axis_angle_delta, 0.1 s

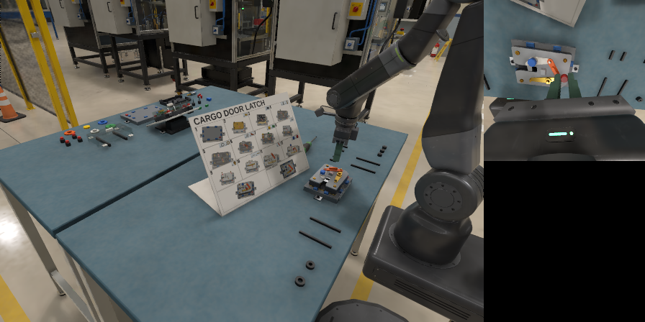R 363 -156 95, 1 -1 -100, 19 -98 1, 14. Base. Camera 174 696 553, 49 -71 -52, -82 -58 2

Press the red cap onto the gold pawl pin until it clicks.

position: -1.5 3.3 -0.3; rotation: 0.15 0.15 0.98 2.5; gripper: 0.0
base: 0.0 0.0 0.0
